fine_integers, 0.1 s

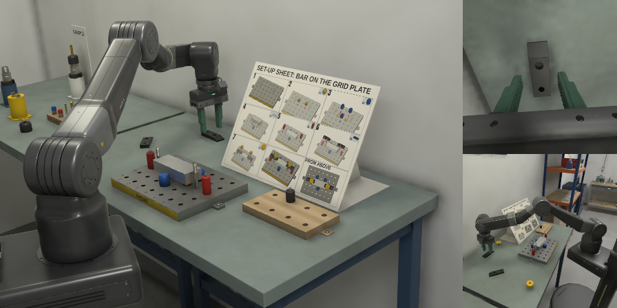R 512 599 897, 0 -1 -100, -94 -34 1, 48. Camera 66 -1233 1547, 25 90 -37, 95 -29 -7
51223,59900,89698,25641,-18031,-7,4765

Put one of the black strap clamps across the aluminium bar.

51250,59918,89575,25685,-18051,-5,4765
